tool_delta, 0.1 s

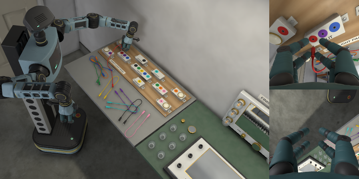R -251 1111 670, 0 100 0, 8 0 100, 20, tips 19 -18 131, 19 18 131, -19 18 131, -19 -18 131. L 16 1406 1520, -28 96 -2, 8 0 -100, 21, tips 19 19 131, 19 -19 131, -19 -14 130, -19 8 128. Base. Camera 1500, 6 79 61, 100 -7 0

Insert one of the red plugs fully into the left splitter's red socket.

R500500500500500500500t500500500i500500500m500500500r500500500 L503499504500500500499i500501500m500517492r500485492 B500500500
